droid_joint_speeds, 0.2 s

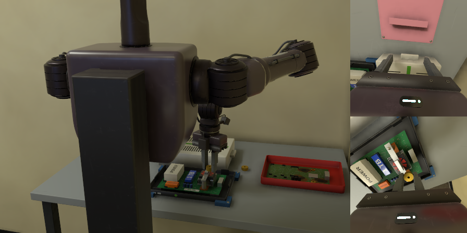R joints 97 37 -113 124 -71 -6 -163, 349 -124 936, -1 0 -100, -38 -93 0, 25. L joints 91 12 -114 50 -71 15 40, 620 145 923, 0 0 -100, 100 -1 0, 85. Torso joints 793. Base. Camera -855 -374 1503, 91 28 -30, 28 -96 -3

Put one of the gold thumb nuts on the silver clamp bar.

[0.01, -0.12, 0.05, -0.06, -0.04, 0.06, 0.04, 0.83, 0.03, 0.01, 0.01, 0.02, -0.03, 0.01, 0.00, 0.23, -0.017, 0.000, 0.000, 0.00]
